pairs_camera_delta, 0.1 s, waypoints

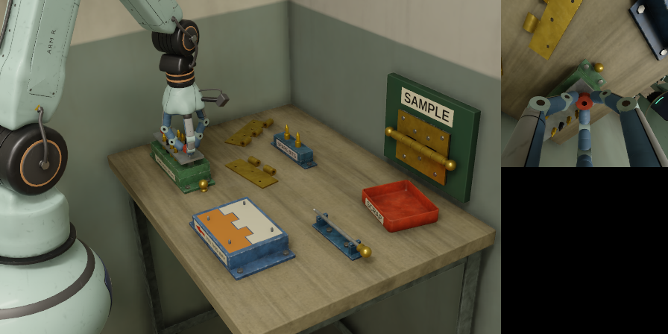R -139 -49 1401, 6 87 49, -70 38 -60, 21, tips 0 -19 147, 16 9 147, -16 9 146. Base. Camera 728, -6 -87 -49

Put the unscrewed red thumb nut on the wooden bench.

position x=+7 y=-24 z=-20 rotation rx=+0.2 ry=+8.3 rz=+4.4 grip=-15 thumb thumb_x=+0 thumb_y=+9 thumb_z=-4 index index_x=-10 index_y=-7 index_z=-5 middle middle_x=+8 middle_y=-5 middle_z=-4 | base forward=+0 left=+0 turn_left=+0.0
